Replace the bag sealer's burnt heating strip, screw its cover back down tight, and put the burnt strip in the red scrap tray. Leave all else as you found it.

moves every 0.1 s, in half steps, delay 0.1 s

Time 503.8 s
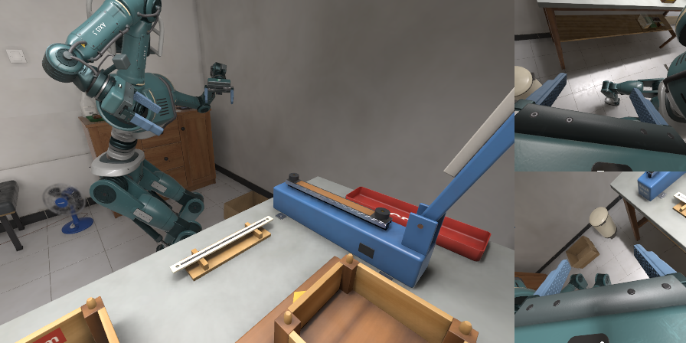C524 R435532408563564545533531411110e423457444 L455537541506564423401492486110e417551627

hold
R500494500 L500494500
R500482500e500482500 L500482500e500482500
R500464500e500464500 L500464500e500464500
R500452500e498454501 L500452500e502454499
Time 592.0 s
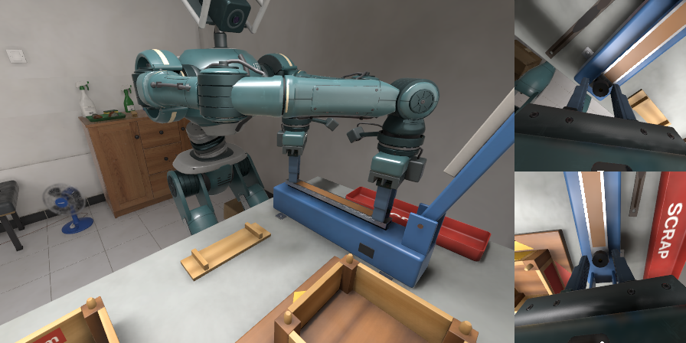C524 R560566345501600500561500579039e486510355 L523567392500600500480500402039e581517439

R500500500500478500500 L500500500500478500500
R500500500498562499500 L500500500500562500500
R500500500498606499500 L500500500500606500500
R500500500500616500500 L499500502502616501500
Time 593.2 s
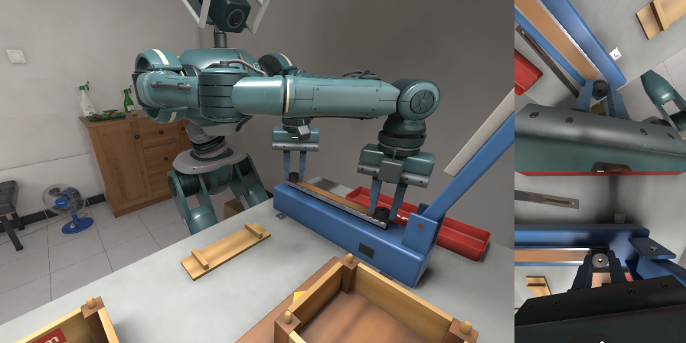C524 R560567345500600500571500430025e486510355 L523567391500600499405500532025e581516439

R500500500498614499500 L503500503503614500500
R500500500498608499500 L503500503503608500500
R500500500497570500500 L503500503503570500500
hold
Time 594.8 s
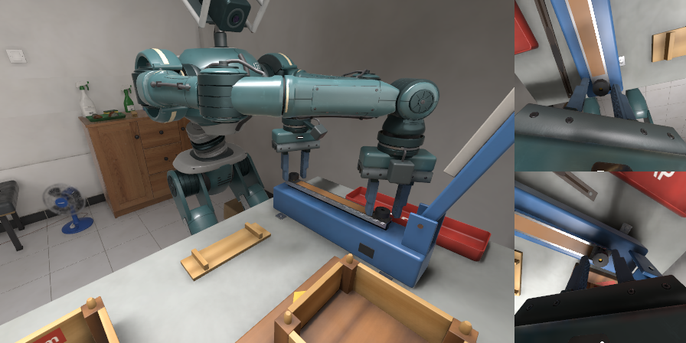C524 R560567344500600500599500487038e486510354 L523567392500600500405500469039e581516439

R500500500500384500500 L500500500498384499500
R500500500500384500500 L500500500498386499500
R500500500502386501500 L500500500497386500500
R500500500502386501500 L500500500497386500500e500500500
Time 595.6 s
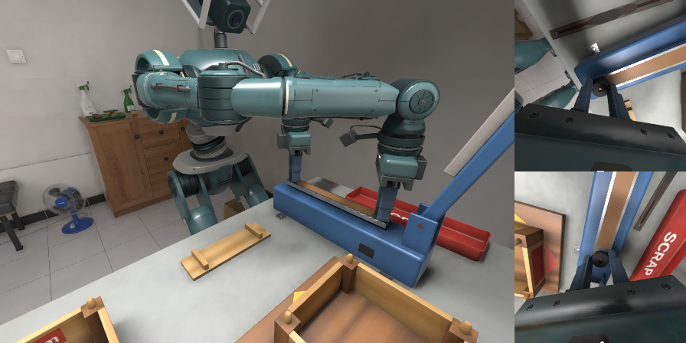C524 R560566345501600500545499589026e486511354 L523567392500600500498500400026e581517439

R500502500497614500500 L499500502503614500500
R500502500497616500500 L499500502503616500500
R500502500500616500500 L500500503503616500500
R500502500500616500500 L500500503504616501500
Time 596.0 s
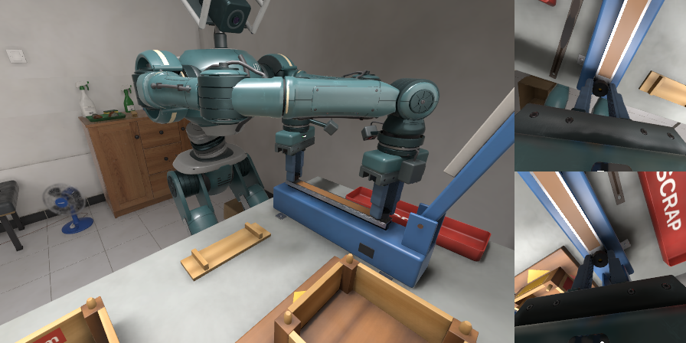C524 R560567345500600500596500527025e486511355 L523567391500600499425499434025e581517439

R500502500500614500500 L500500503506614500500
R500502500498614499500 L500500503504614498500
R500502500498616499500 L502500504503616500500
R500502500498614499500 L502500504503614500500
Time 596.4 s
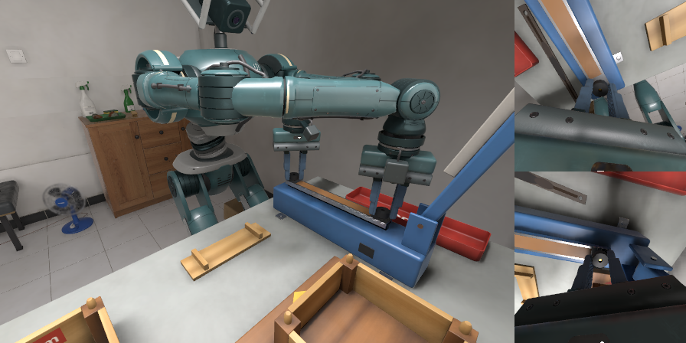C524 R560567345500600500584500446025e486511355 L523567391499600500401499511025e581516439

R500502500498614499500 L502500504504614498500
R500502500498616499500 L503500503504616498500
R500502500499600502514 L503500503503600500514
R499500502499524502500 L503500503501522498500
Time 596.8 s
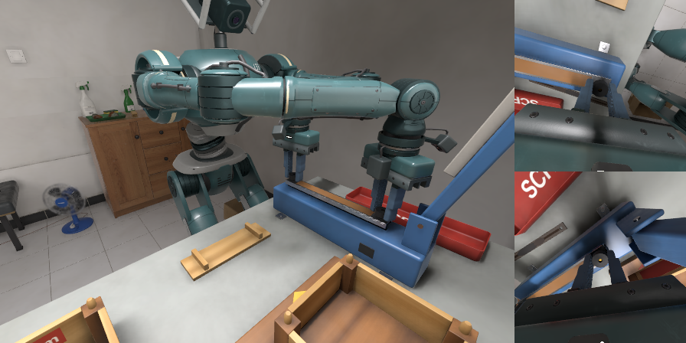C524 R560567345500600500510500401030e487511355 L523567392499600500447500585025e581515439

R500500500500438500500 L503500503501438498500
R500498497501394498500 L500500500498394499500
R500500500500386500500 L498500499498386499500
R500500500500384500500 L500500500498386499500
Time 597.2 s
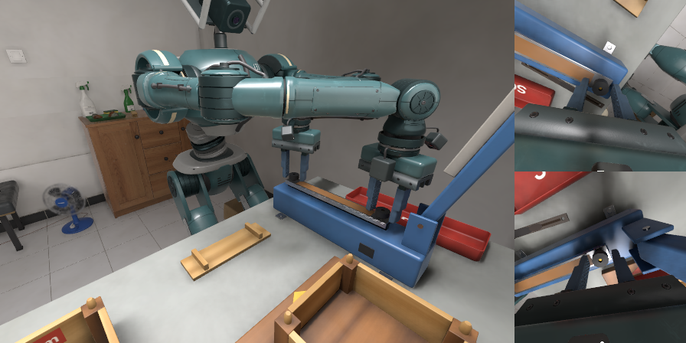C524 R560567344500600500556500417039e487511355 L523567392500600500413500549039e581515439

R500500500500384500500 L500500500498384499500
R500500500502384501500 L500500500497384500500
R500500500502384501500 L500500500497384500500
R500500500500386500500 L500500500498386499500e502500501
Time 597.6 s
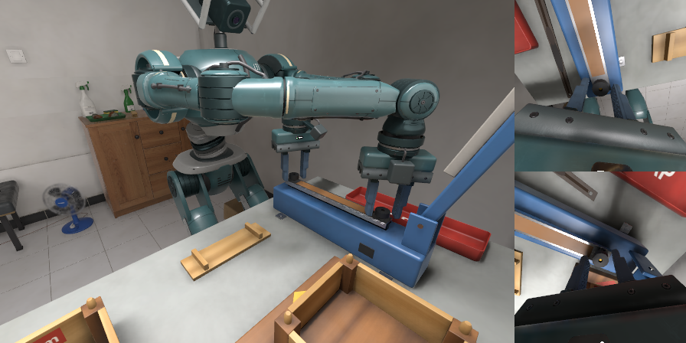C524 R560567345500600500599500487039e486511355 L523567392500600500405500468039e581517439

R500500500500386500500 L500500500500386500500
R500500500502386501500 L500500500498386499500
R500502500502386501500 L500500500498386499500
R500500500502386501500 L500500500497386500500
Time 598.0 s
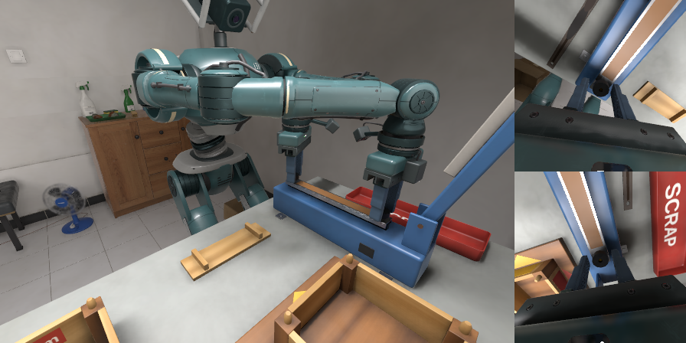C524 R560567344500600500576500565039e486511355 L523567392500600500460501408039e581517439

R500500500500402500474 L500500500497400500474
R502500501500478500500 L500500500500478500500
R500500500500562500500 L500500500503562500500
R500500500500606500500 L500500500503606500500
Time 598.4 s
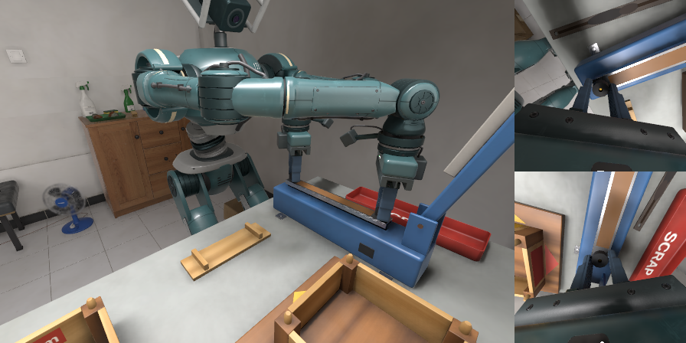C524 R560567344500600500545500589026e486511355 L523567392500600500499500400026e581518439

R500500500498614499500 L499500502502616501500
R500500500498614499500 L499500502502616501500
R500500500498614499500 L500500503503614500500
R500500500500616500500 L500500503503616500500
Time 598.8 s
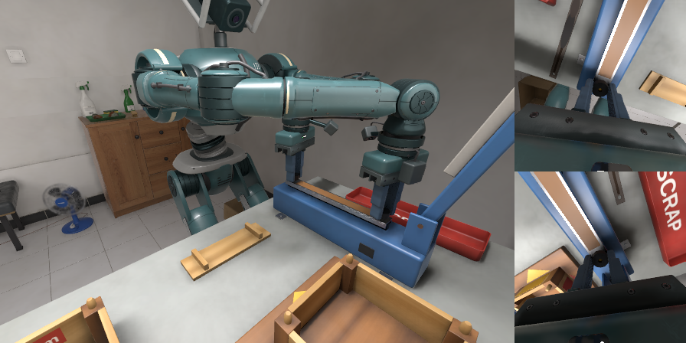C524 R560567344500600500596500527025e486511355 L523567391500600499425500434025e581517439

R500500500500614500500 L500500503503614500500
R500500500498616499500 L500500503504614498500
R500500500498616499500 L502500504504616498500
R500500500498614499500 L502500504504616498500
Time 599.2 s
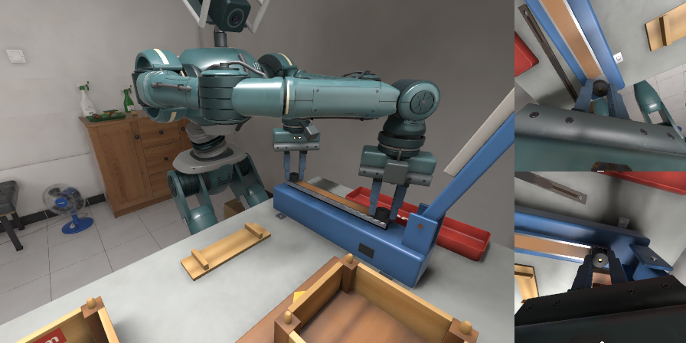C524 R560567344500600500584500446025e486511355 L523567391500600499401500511025e581516439

R500500500498614499500 L502500504504614498500
R500500500498616499500 L503500503504614498500
R500500500497608500500 L503500503503606500500
R500500500497568500500 L503500503503568500500
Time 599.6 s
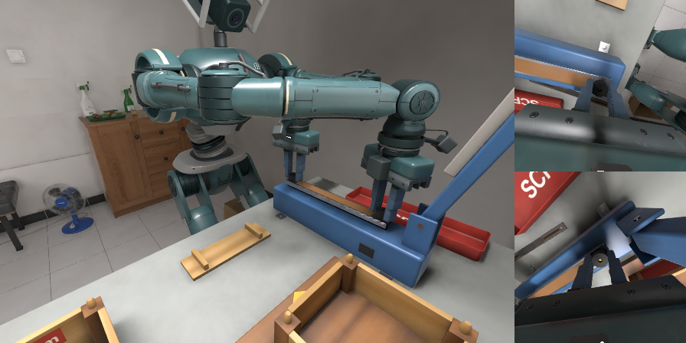C524 R560567344501600501517500401025e486511355 L523567391500600500441500581025e581515439

R500500500499526502500 L503500503503526500500
hold
hold
R500500500500452500514 L503500503501452498514
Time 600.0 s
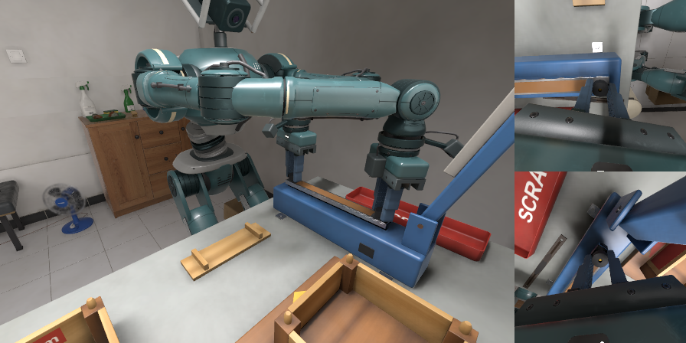C524 R560567344500600500496500400025e486511355 L523567392499600500459500591025e581515439

R500500500500406500500 L503500503501406498500
R500500500500386500500 L502500501500386500500
R500500500500386500500 L500500500500384500500
R500500500500386500500 L500500500498386499500
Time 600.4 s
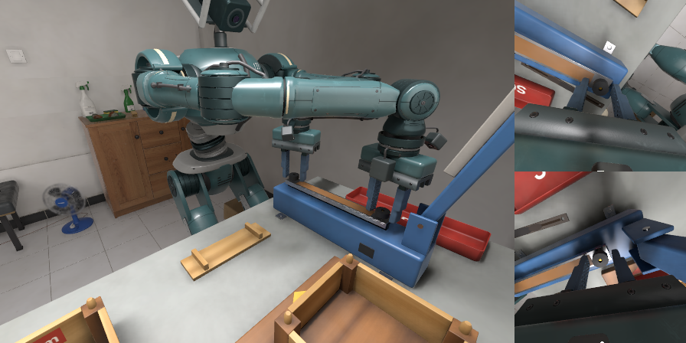C524 R560567344500600500557500418039e486511355 L523567392500600500413500549039e581516439

R500500500500384500500 L500500500498386499500
R500500500500384500500 L500500500498384499500e502500501
R500500500502386501500 L500500500498384499500
R500500500502386501500 L500500500498384499500
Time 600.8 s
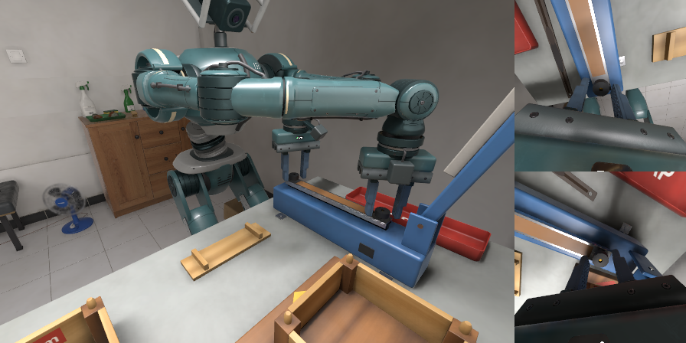C524 R560567344500600500600500497039e486511355 L523567392500600500409500458039e581516439

R500500500500386500500 L498500499498386499500
R500500500500384500500 L498500499497386500500
R500500500500384500500 L500500500497386500500e502500501
R500500500502386501500 L502500501498386499500
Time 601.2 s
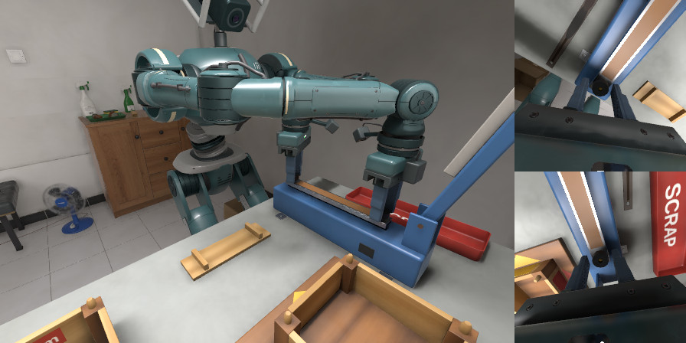C524 R560567344501600500576500565039e486511354 L523567392500600500460500408039e581517439

R500500500502400501474 L500500500500400500474
R500498500500478500500 L498500499500478500500
R500500503498562499500 L500500500500562500500
R500500500500606500500 L499500502502606501500
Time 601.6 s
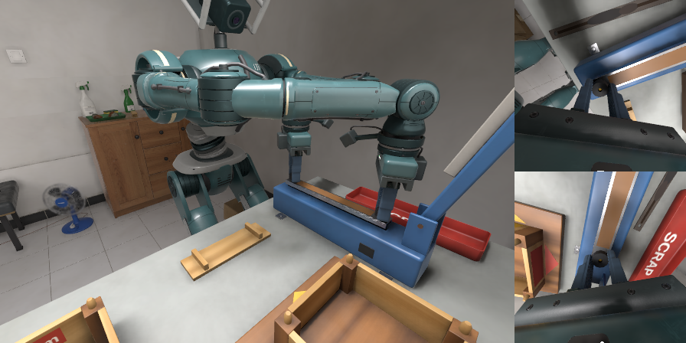C524 R560567345501600500554500584025e486511354 L523567392500600500489500401026e581517439

R500500500500616500500 L499500502503614500500
R500500500500616500500e502492501 L500500503503616500500e497498497
R500500500498616499500 L500500503503616500500
R500500500497616500500 L500500503504616501500
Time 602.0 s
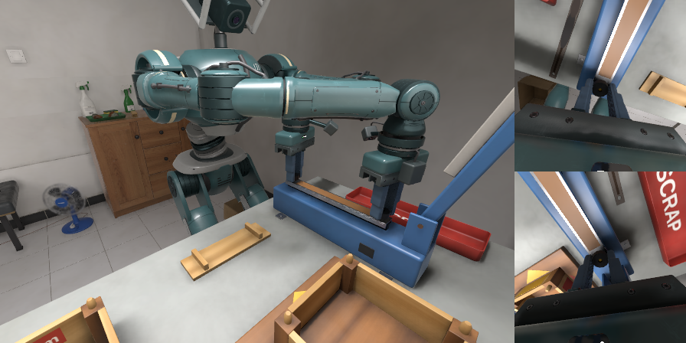C524 R560567345501600500596499527025e486511355 L523567391500600499426500433025e581517439

R500500500499616502500 L500500503504616501500
R500500500500614500500 L500500503503616500500
R500500500500616500500 L500500503503616500500
R500500500499614502500 L502500504504614498500
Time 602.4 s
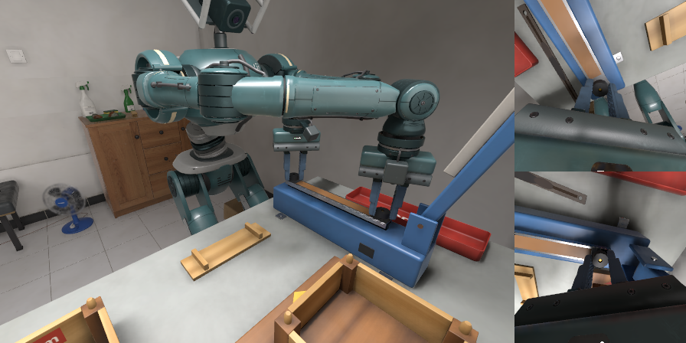C524 R560567345501600500585500447025e486510355 L523567391499600500401499511025e581516439

R500500500497616500500 L503500503504614498500
R500500500498616499500 L503500503503616500500
R500500500498600499514 L503500503501600498513
R499500502500522500500 L503500503501522498500
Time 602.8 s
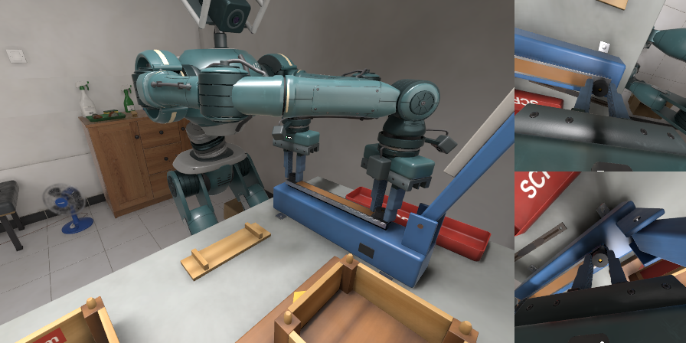C524 R560567345501600500517500402026e486510355 L523567391500600500441500581025e581516439

R500500500500438500500 L502500501500438500500
R500500500500394500500 L500500500500394500500
R500500500500386500500 L500500500498386499500
R500500500500384500500 L500500500498384499500
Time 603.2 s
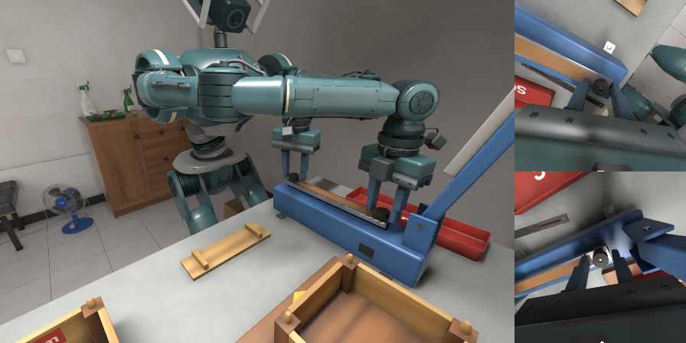C524 R560567345500600500557500418039e486510355 L523567392500600501413500549038e581516439

R500500500500386500500 L500500500498386499500e502500501
R500500500502384501500 L500500500498384499500
R500500500502386501500 L500500500498386499500
R500500500500386500500 L500500500497386500500
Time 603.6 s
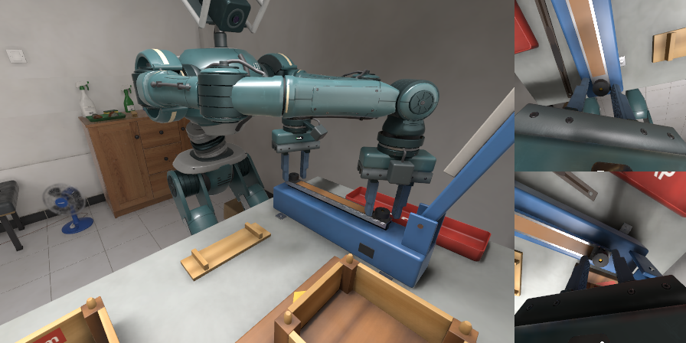C524 R560567345500600500599500487039e486510355 L523567392500600501405500468038e581516439

R500500500500384500500 L500500500497386500500
R500500500502384501500 L500500500498384499500
R500500500502384501500 L500500500498384499500e500500500
R502500501500386500500 L498500499498384499500
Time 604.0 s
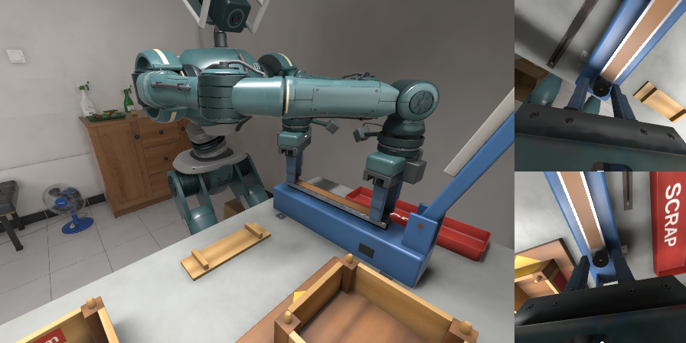C524 R560567345500600500576500565039e486511355 L523567392500600500461500408038e581518439

R500500500500402500474 L500500500498402499474
R500502500500478500500 L500500500500478500500
R500500500500562500500 L500500500502562501500
R500500500500606500500 L499500502502606501500
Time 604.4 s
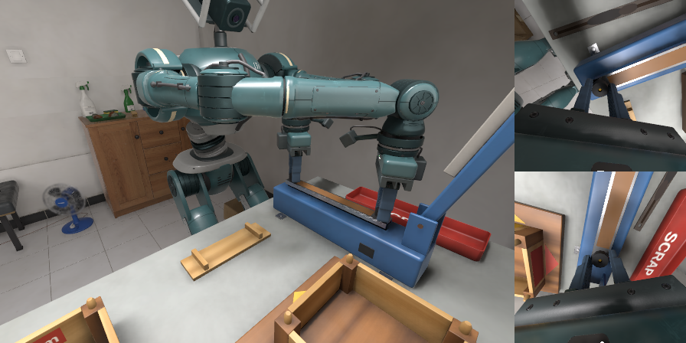C524 R560567345501600500545500589026e486510355 L523567392500600500499500400026e581518439

R500500500500616500500 L499500502502616501500
R500500500500616500500 L499500502503616500500
R500500500498614499500 L500500503503616500500
R500500500498616499500 L500500503504616501500
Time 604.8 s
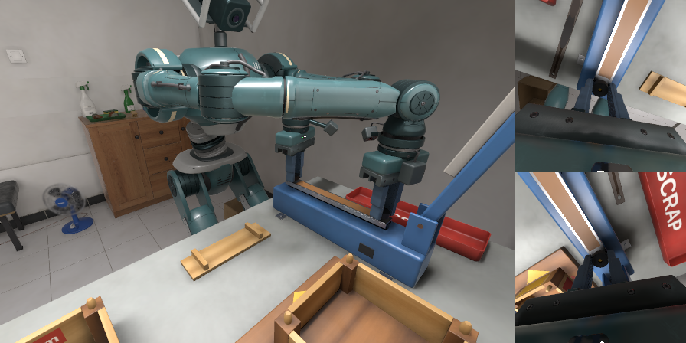C524 R560567344500600500596500527025e486510355 L523567391500600499425499433025e581517439

R500500500498614499500 L500500503506614500500
R500500500498616499500 L500500503504616498500
R500500500498616499500 L502500504503616500500
R500500500498616499500 L502500504503616500500
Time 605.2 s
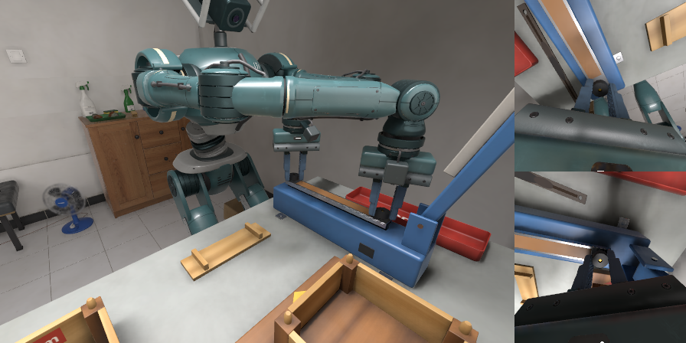C524 R560567344500600500584500446025e486510355 L523567391499600500401499511025e581516439

R500500500498614499500 L502500504501616498500
R500500500498614499500 L503500503503614500500
R500500500497608500500 L503500503504608498500
R500500500497570500500 L503500503501570498500
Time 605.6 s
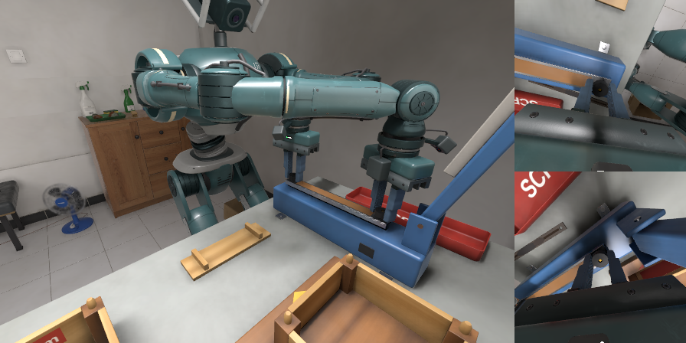C524 R560567344501600500517500402025e486510355 L523567391499600500441500581025e581515439

L503500503501526498500
R500500500500504500500
hold
hold
R500500500500454500514 L503500503501452498513
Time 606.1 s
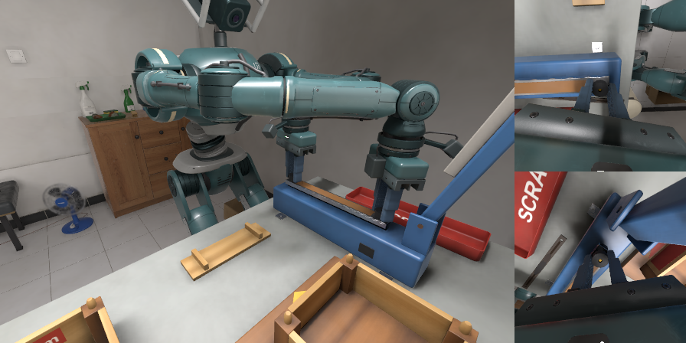C524 R560567344501600500497500400025e486510355 L522567392499600500460500592025e581515439

R500500500500408500500 L503500503501406498500
R499500502500386500500 L502500501498384499500
R499500502500384500500 L500500500498384499500
R500500500500386500500 L500500500498386499500
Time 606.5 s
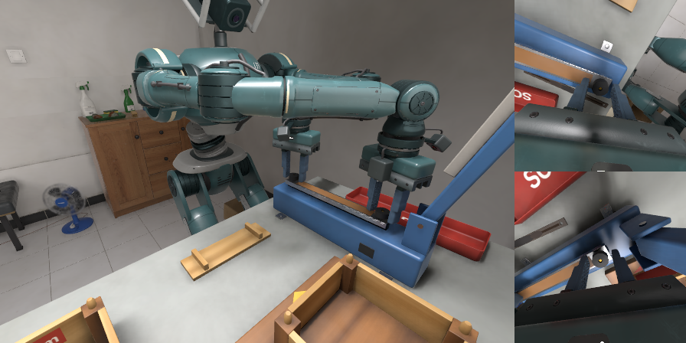C524 R560567345501600500548500412039e486510355 L523567392500600500418500558038e581515439

R501500498502386501500 L500500500498384499500
R500500500502386501500 L500500500498386499500
R502500501502384501500 L500500500498384499500
R500500500500384500500 L500500500498384499500e502500501
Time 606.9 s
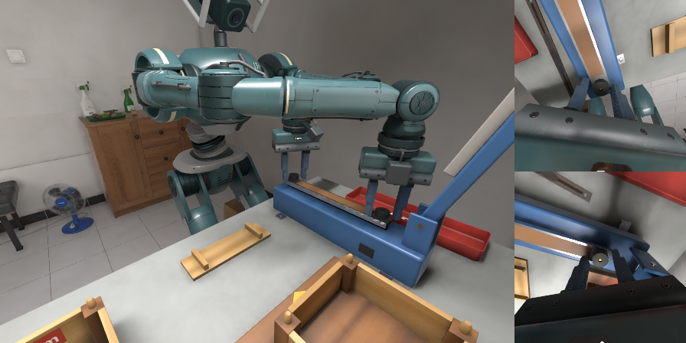C524 R560567344500600500597500476039e486511355 L523567392500600501402500478038e581517439

R500500500500386500500 L500500500497386500500
R500500500500386500500 L500500500497386500500
R500500500502386501500 L500500500498386499500
R500500500502386501500 L500500500498386499500
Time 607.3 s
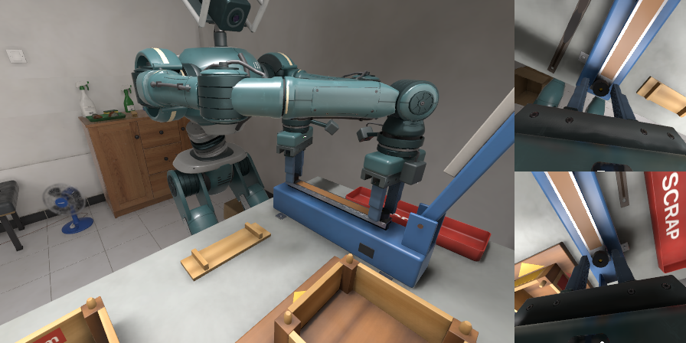C524 R560567345501600500582500557039e486511355 L523567392500600500451500413038e581517439

R500500500500400500474 L498500499498400499474e498496496
R500500500500478500500 L500500500500478500500
R500500500500562500500 L500500500502562501500
R500498500498606499500 L499498502502606501500
